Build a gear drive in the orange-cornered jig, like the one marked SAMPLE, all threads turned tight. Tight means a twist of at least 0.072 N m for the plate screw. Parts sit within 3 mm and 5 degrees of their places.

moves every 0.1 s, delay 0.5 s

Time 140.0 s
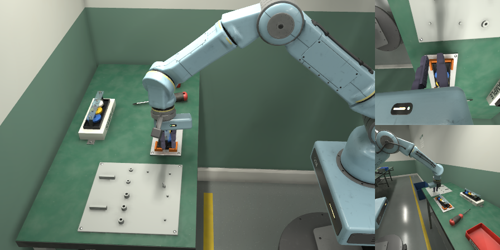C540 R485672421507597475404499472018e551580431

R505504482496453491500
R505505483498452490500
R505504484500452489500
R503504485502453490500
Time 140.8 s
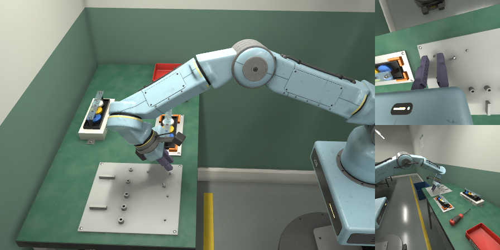C540 R489675406553585503506500400018e538601420

R497502484509453495500e512485473
R496502483510454497500e513482477
R496503484509459499500e514481481
R497502488506469500500e511485487
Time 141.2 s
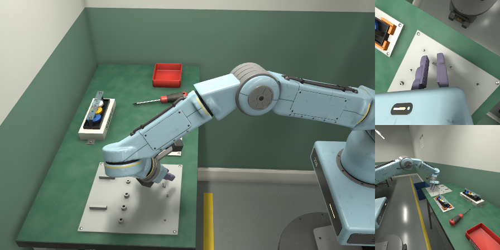C540 R490676399546576546570501428018e537606401

R498501492504480500500e508489493
R499500497502491500500
R499500499
hold
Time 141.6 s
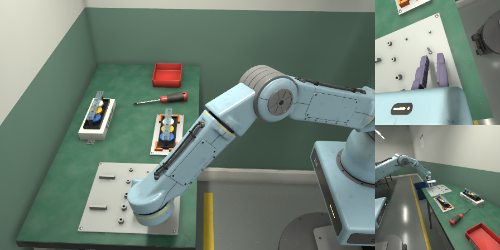C540 R488677392507564576599501490018e542600389

hold
R500502504500499500500
R499504508500498501500
R498506514500497501500
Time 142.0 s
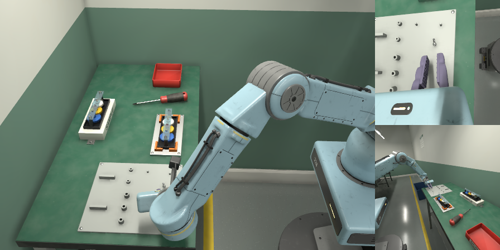C540 R487678389487560579599500516018e545596385

R497508517500497500500
R497510517
R497510514500499500500
R498507509
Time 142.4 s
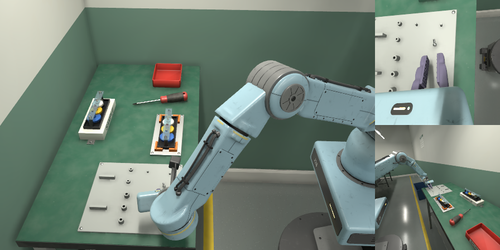C540 R487679390486560579599501517018e545596385

R498503505
hold
hold
R500500500500500500482
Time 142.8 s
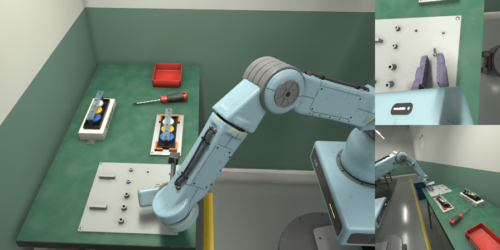C540 R486682397483560578598501520018e544595389

hold
hold
hold
hold
